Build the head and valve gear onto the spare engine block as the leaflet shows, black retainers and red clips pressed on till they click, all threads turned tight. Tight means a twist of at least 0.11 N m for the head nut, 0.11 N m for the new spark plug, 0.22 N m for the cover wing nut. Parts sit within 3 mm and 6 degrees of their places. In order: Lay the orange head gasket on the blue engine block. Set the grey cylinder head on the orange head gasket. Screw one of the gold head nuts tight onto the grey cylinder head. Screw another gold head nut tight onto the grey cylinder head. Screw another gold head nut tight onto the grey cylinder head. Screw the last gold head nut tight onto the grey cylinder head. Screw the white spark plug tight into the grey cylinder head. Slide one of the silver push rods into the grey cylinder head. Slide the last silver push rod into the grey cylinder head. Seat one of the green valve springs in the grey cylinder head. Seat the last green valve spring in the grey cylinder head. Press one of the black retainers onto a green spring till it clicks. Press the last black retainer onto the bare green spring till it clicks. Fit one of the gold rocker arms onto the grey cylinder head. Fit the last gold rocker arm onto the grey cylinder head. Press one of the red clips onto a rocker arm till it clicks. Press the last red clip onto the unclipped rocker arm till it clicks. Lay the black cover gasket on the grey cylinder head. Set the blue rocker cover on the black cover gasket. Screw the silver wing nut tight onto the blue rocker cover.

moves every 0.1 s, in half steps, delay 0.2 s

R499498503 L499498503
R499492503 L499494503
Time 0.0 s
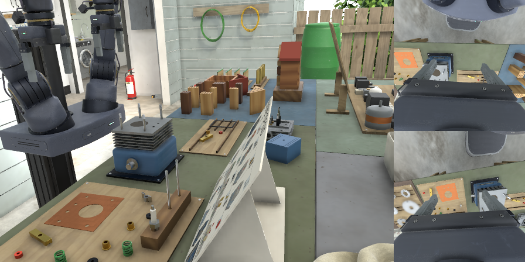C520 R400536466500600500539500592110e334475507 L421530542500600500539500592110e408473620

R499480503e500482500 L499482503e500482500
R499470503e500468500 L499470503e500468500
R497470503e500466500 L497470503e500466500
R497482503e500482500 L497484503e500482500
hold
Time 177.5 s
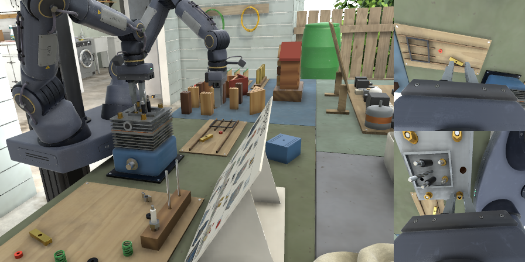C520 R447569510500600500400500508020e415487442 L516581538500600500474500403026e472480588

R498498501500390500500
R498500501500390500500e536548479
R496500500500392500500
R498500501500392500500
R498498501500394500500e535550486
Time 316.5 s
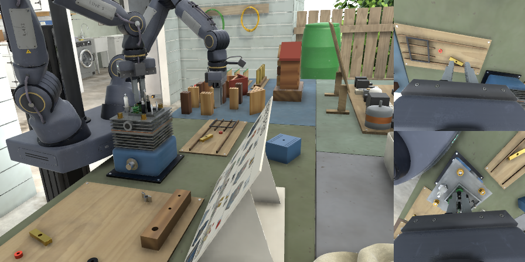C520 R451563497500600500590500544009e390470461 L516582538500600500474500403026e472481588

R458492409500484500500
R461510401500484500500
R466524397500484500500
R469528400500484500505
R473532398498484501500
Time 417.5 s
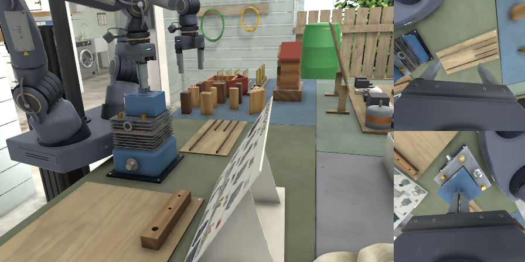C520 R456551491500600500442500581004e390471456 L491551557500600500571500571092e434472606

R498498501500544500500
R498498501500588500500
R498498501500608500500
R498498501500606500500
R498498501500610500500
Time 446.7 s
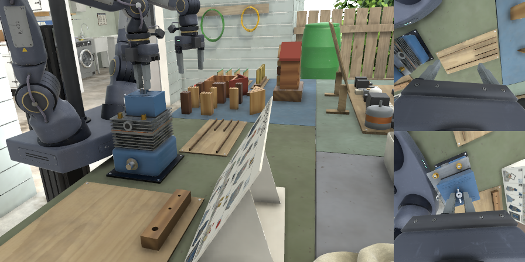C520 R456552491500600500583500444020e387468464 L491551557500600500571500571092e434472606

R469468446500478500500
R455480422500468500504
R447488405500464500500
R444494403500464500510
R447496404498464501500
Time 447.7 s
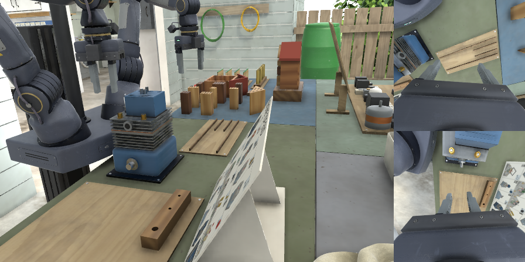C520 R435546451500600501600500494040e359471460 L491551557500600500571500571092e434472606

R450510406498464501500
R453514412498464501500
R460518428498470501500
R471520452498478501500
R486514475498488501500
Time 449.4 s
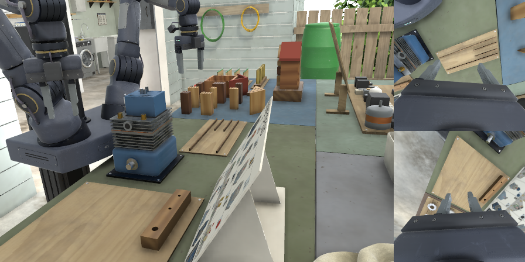C520 R422551424500600500595500530040e356471462 L491551557500600500571500571092e434472606

hold
hold
hold
hold
hold
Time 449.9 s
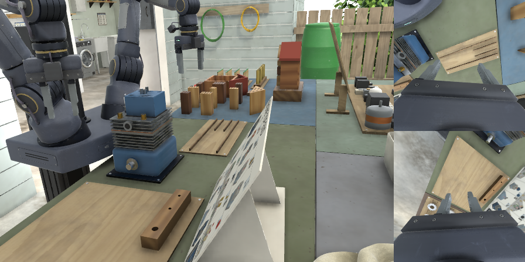C520 R422551424500600500595500530040e356471462 L491551557500600500571500571092e434472606

done
